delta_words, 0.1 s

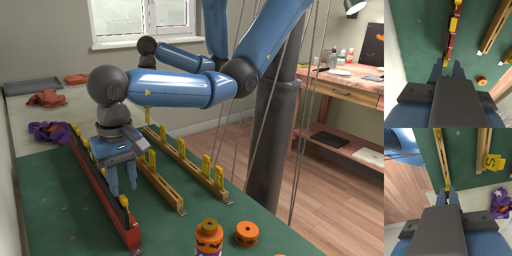R -175 381 1034, -5 100 -3, -83 -6 -56, 11. L -147 367 487, 1 100 1, 83 -2 56, 29. Base. Camera 515, 0 42 91, 100 -1 0

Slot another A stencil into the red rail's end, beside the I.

R left 2 up 36 near 2 tipnear 3 tipleft 6 close 11 L left 1 up 5 away 32 tipaway 0
